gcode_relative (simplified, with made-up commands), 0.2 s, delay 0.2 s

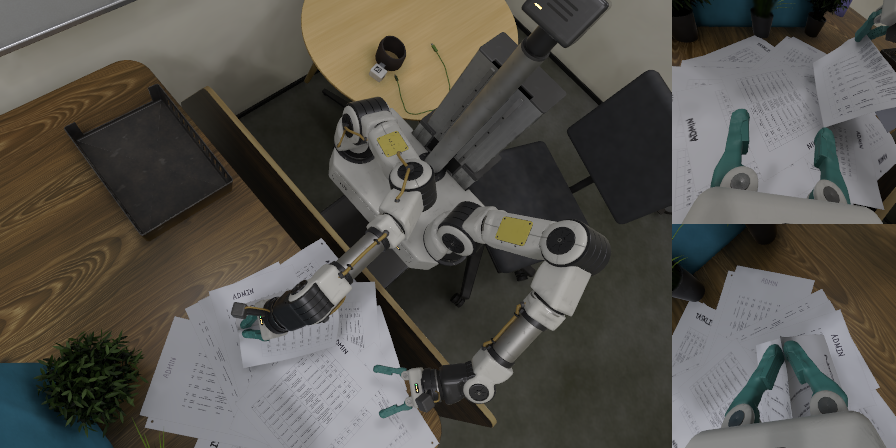R 586 34 158, 52 -24 -82, -42 -91 0, 1. L 453 312 145, 71 -49 -50, -57 -82 0, 72. Camera 639 105 1046, -36 -14 -92, -74 65 19

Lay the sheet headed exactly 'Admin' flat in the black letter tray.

T1 G91 G1 X0.4 Y-43.2 Z11.8 A0.1 B0.1 C2.2 S0.0
